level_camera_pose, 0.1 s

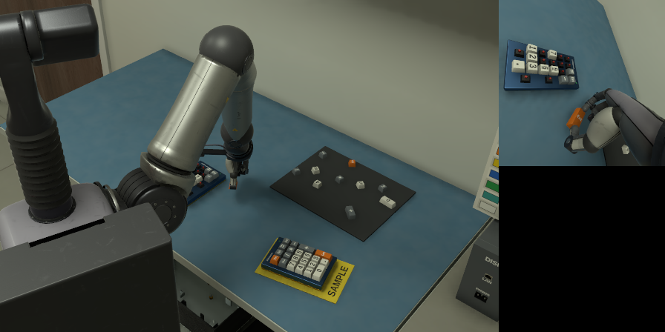R -29 938 1106, -2 97 -23, 7 23 97, 18, tips 14 17 91, 14 60 92, 6 36 57, -8 35 51. Base. Camera 1787, 1 62 78, 100 -1 0
R493734527498597477507523597018t500500500i500500500m500500500r500500500 B500500500

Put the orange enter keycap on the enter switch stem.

R485734527495598482525518595016t500501499i501498499
